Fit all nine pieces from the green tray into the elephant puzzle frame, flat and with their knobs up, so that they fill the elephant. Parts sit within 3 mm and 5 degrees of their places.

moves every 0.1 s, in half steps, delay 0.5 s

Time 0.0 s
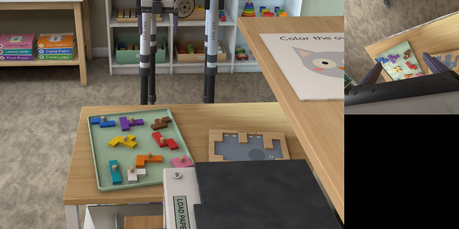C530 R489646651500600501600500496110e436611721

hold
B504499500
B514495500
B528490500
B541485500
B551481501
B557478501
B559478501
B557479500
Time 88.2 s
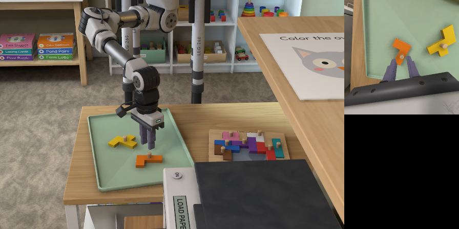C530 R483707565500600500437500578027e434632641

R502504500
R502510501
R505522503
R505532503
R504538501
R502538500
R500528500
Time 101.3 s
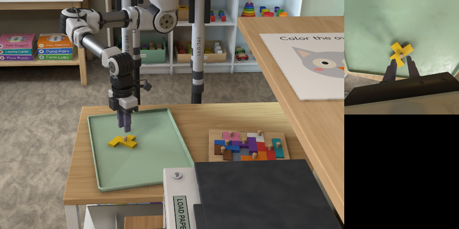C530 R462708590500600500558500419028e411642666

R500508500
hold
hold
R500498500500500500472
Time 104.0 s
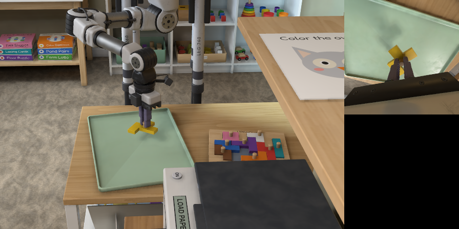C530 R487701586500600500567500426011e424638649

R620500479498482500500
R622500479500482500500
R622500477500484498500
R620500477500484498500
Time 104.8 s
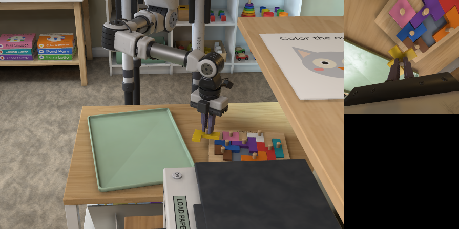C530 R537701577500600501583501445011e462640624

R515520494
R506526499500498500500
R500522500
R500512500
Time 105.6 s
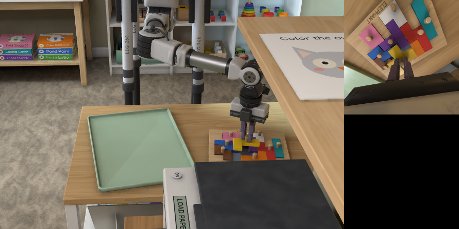C530 R562706573500600500589500455011e484644620

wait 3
R498502500
R498508500
R500512500
R500512500
R500512500
R498512499
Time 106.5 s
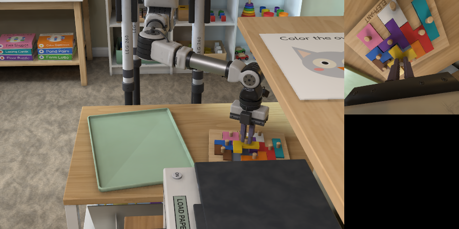C530 R562707573500600500589500455011e483644620

R498512499
R498512499
R500510500
R500508500
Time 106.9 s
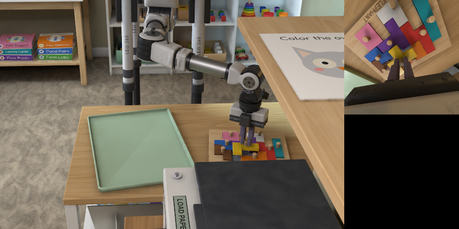C530 R562709573500600500589500455011e483645620

R500508500
R500506500
R500506500
R500506500
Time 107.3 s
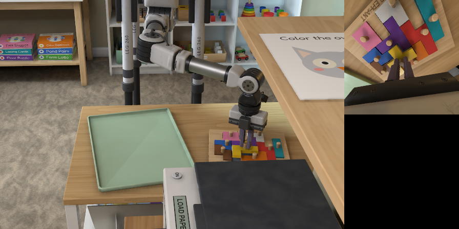C530 R562712573500600500589500455011e483646619

R500506500
R500506500
R500508500
R500508500
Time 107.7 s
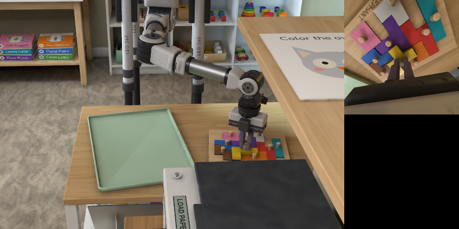C530 R562713573500600500589500455011e483647619

R500506500
R500504502
R500504500
hold
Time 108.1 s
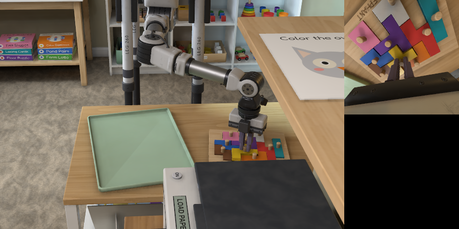C530 R562715573500600500589500455011e483648619

hold
hold
R500500502500498500510
R500500502500498500509
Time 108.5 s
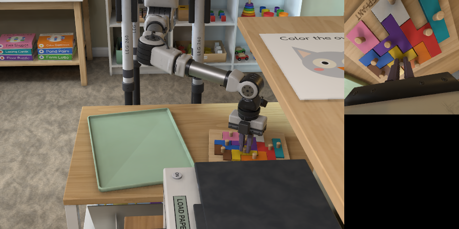C530 R562716573500600500589500455011e483648619

R500500500500500500500
hold
hold
hold
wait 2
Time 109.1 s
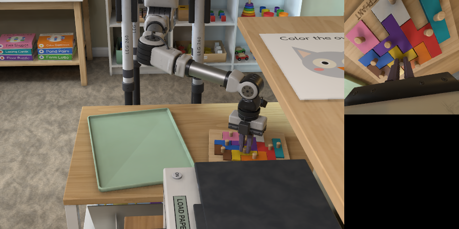C530 R562716573500600500590500456020e483648619

R500496500
R500488500
R500468500
R500446500500500500540
R496418507500500500540
R492400516500500500540
R484394537500500500540
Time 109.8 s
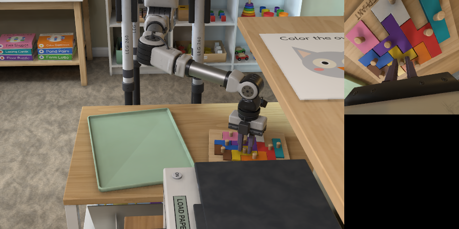C530 R562716573500600500590500456020e483648619

R476402553500500500540
R471422560500500500540
R475444558500500502540
R483470541502500501540
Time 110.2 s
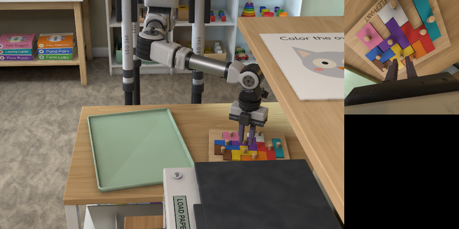C530 R561702574500600500590500456022e481640620

R491488523502500500533
R496498509
hold
hold
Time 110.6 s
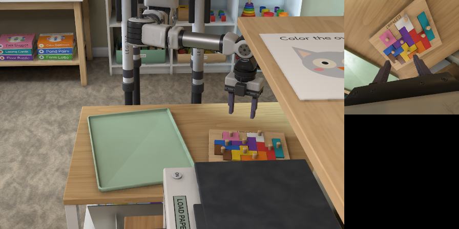C530 R557684585501600500590499456070e472630623

hold
hold
hold
hold
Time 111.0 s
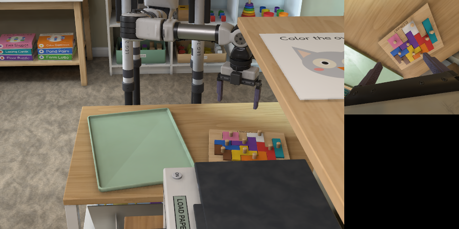C530 R555681589501600500590499456110e470629624

hold
hold
hold
hold
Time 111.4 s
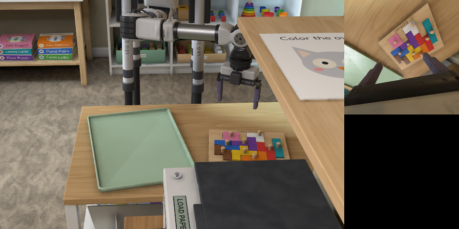C530 R555681589501600500590500456110e470629624

hold
hold
hold
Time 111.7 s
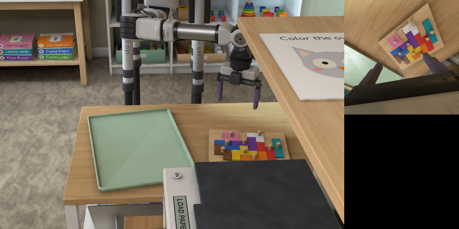C530 R555681589501600500590500456110e470629624

hold
hold
hold
hold
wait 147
done
